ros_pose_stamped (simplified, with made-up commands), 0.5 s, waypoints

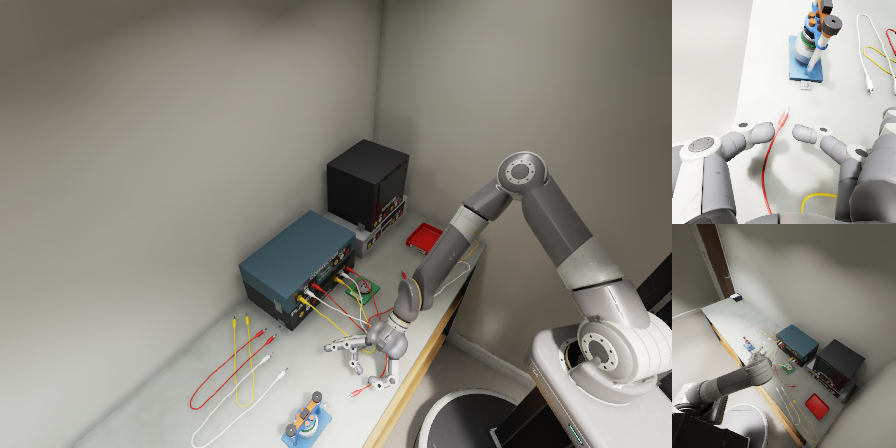R 514 -183 66, 58 37 -73, 62 -78 10, 20, tips 0 -23 158, 30 124 157, 0 20 160, -30 125 157. Base. Camera 671 211 1017, -15 -73 -67, -98 20 -1
pose: {position: {x: 0.5140, y: -0.1834, z: 0.0664}, orientation: {x: -0.870, y: -0.326, z: -0.362, w: 0.078}}
gripper: {position: 0.0205}
thumb: {thumb_x: 0.0000, thumb_y: -0.0234, thumb_z: 0.1576}
index: {index_x: 0.0303, index_y: 0.1244, index_z: 0.1571}
middle: {middle_x: 0.0000, middle_y: 0.0204, middle_z: 0.1601}
ring: {ring_x: -0.0303, ring_y: 0.1246, ring_z: 0.1567}
base: {forward: 0.0000, left: 0.0000, turn_left: 0.000}

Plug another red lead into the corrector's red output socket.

pose: {position: {x: 0.5116, y: -0.1720, z: 0.0651}, orientation: {x: -0.919, y: -0.171, z: -0.356, w: 0.007}}
gripper: {position: 0.0206}
thumb: {thumb_x: 0.0000, thumb_y: -0.0233, thumb_z: 0.1576}
index: {index_x: 0.0303, index_y: 0.1245, index_z: 0.1570}
middle: {middle_x: 0.0000, middle_y: 0.0211, middle_z: 0.1605}
ring: {ring_x: -0.0303, ring_y: 0.1243, ring_z: 0.1571}
